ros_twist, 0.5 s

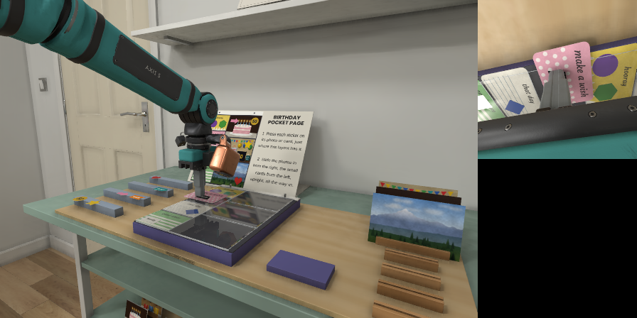R 687 -166 54, -1 0 -100, 96 -28 -1, 0. Camera -8 -464 288, 95 26 -19, 26 -97 0

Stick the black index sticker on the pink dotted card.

twist: {linear: {x: 0.025, y: 0.025, z: 0.024}, angular: {x: 0.00, y: 0.00, z: 0.00}}
gripper: {position: 0.000}
